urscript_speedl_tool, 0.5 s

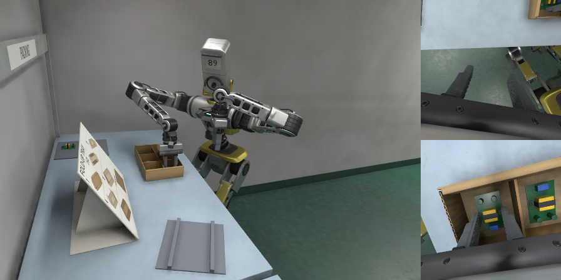R -135 594 1106, 9 98 -19, -91 0 -41, 36. L 62 404 997, 0 100 0, -15 0 99, 60. Base. Camera 615, 3 36 93, 100 -9 0

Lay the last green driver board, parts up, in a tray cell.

speedl(in_tool([0.015, 0.000, -0.070, 0.00, 0.00, 0.00]), a=5) # right
rq_move(162) # right
speedl(in_tool([0.000, 0.000, 0.000, 0.00, 0.00, 0.00]), a=5) # left
rq_move(116) # left
set_base([0.000, 0.000, 0.000])
